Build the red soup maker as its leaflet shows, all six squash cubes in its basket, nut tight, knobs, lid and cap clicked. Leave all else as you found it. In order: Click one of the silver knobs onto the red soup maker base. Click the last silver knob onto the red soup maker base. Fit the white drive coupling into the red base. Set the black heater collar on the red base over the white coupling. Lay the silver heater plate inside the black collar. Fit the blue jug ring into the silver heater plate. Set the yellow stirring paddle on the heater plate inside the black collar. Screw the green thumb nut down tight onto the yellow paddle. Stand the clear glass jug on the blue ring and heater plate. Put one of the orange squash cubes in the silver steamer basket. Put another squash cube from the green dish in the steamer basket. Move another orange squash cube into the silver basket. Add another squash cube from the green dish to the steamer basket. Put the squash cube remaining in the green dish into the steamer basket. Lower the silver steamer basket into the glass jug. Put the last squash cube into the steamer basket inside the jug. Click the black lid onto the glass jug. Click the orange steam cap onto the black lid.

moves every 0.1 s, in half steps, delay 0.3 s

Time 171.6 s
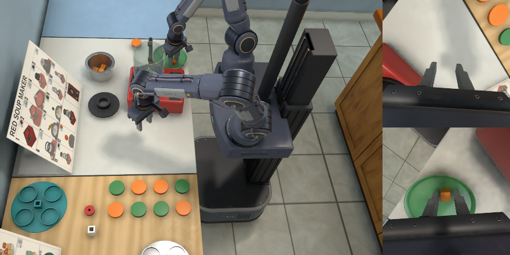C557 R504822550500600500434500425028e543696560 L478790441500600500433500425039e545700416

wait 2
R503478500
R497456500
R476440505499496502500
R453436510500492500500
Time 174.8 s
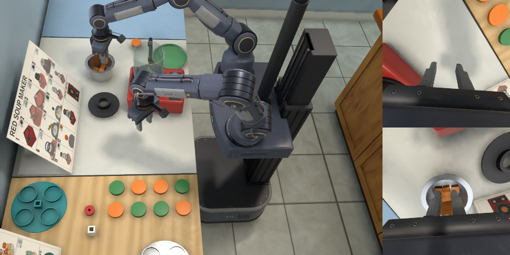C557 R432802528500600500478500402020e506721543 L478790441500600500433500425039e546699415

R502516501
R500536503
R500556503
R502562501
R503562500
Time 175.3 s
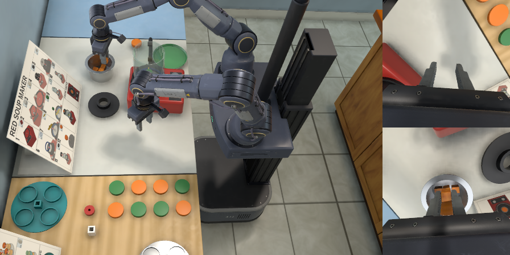C557 R432804528500600500478500402020e505722543 L478790441500600500433500425039e546699415

R503550500
R503538500
R502526501
R502514501
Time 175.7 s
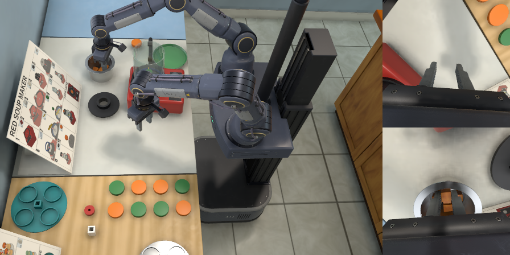C557 R432816528500600500478500402020e503726542 L478790441500600500433500425039e546699415

hold
hold
hold
hold
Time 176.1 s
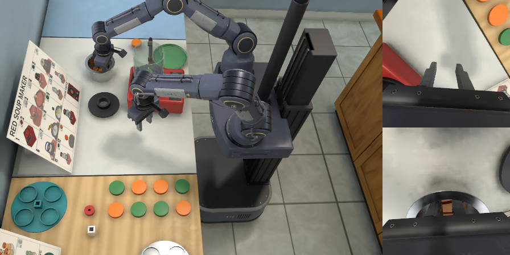C557 R432822528500600500478500402020e501728542 L478790441500600500433500425039e546699415

R503498500500498500510
R503498500500498500507
R502498501500500500500
R502498501
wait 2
R503488500
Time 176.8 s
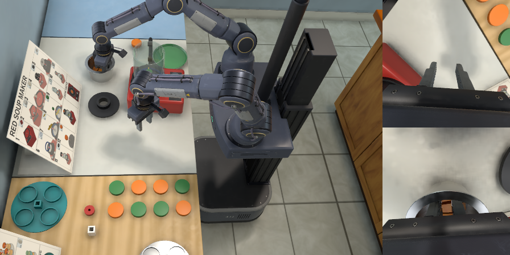C557 R432822528500600500478500402027e501728542 L478790441500600500433500425039e546699415

R503470500
R502454501
R502442501
R500436500
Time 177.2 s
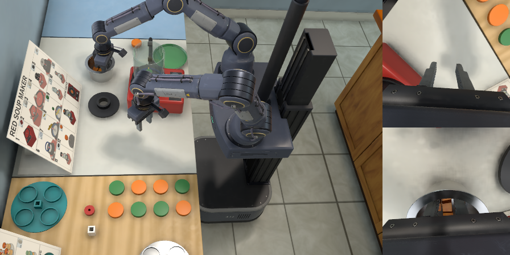C557 R432821528500600500478500402027e501728542 L478790441500600500433500425039e546699415

R500436500
R490440503500500500537
R478450506500498500500
R472470507
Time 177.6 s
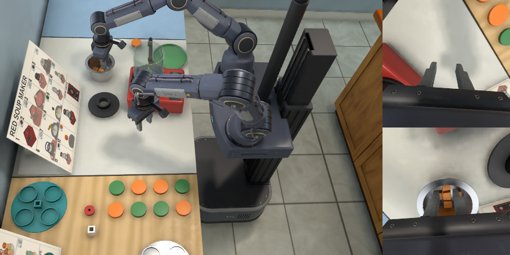C557 R432808528500600500478500402027e504724543 L478790441500600500433500425039e546699415

R478492506
R486504505
hold
hold
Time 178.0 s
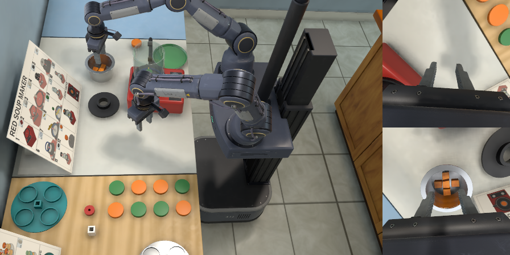C557 R427800529500600500479500402057e503725542 L478790441500600500433500425039e546699415

hold
R503514500
R503528500
R503538500
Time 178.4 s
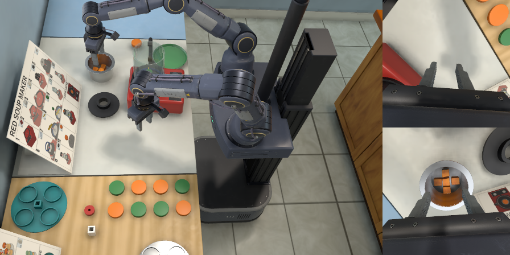C557 R426800530500600500479500402064e502727542 L478790441500600500433500425039e546699415

R502536501
R502532501
R503526500500498500517
R503516500
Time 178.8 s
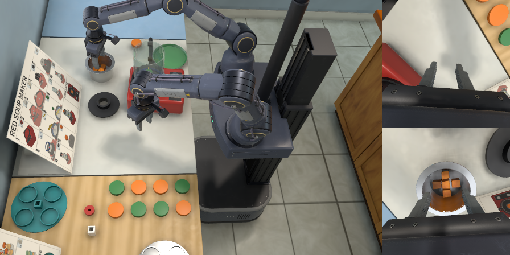C557 R426807530500600500479500402064e501728542 L478790441500600500433500425039e546699415

hold
hold
hold
hold
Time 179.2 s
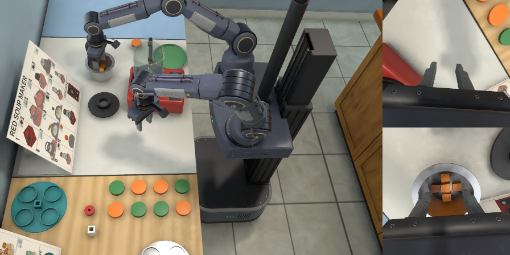C557 R425812530500600500480500402071e500730542 L478790441500600500433500425039e546699415

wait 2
R503474500500502500506
R503448500
R504418498
R507404498
R510394497
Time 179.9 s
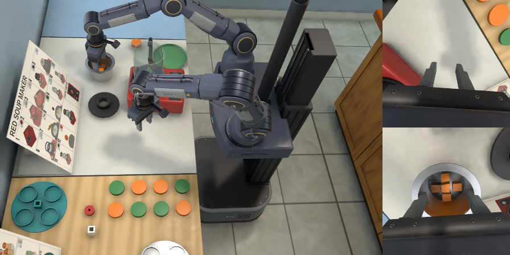C557 R425808530501600500479500402078e501729542 L478790441500600500433500425039e546699415

R514390495
R517392490
R521392488
R529398484
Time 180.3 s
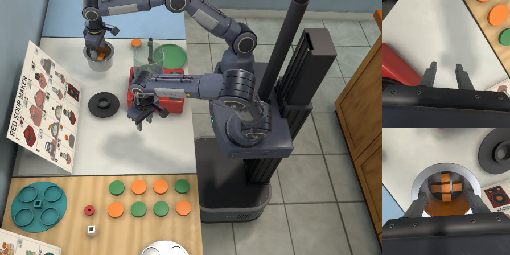C557 R426791529500600500479500402079e504724542 L478790441500600500433500425039e546699415

R536396482
R544400478
R549404474
R557414471
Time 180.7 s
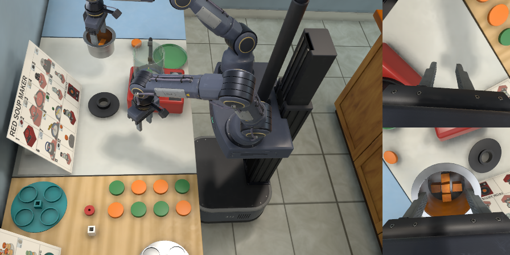C557 R431768527500600500479500402079e508719540 L478790441500600500433500425039e546699415

R564420465
R574428461
R580434457
R584444455
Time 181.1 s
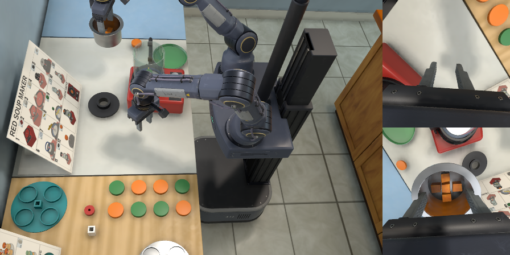C557 R441748521500600500479500402079e514712537 L478790441500600500433500425039e546699415

R586452452500498500500
R592462451
R592476451
R581500456
